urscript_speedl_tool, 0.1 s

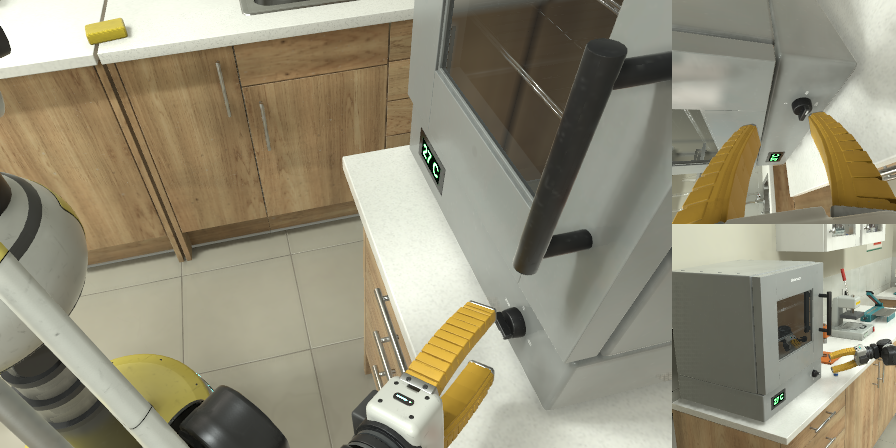R 133 484 271, 63 22 74, 8 94 -34, 60. Camera 1465, -3 73 68, 100 4 0

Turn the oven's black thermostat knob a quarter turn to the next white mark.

speedl(in_tool([0.007, -0.007, -0.015, 0.00, 0.00, 0.00]), a=5)
rq_move(118)
